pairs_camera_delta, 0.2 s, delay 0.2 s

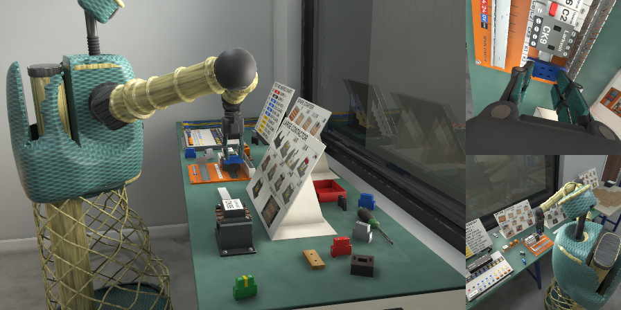R 3 -4 1738, 3 96 27, 99 -6 13, 43. Base. Camera 565, -3 -96 -27

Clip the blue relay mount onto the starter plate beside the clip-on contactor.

position x=-7 y=+17 z=+11 rotation rx=+0.0 ry=+0.1 rz=+0.1 grip=-11 | base forward=+0 left=+0 turn_left=+0.0
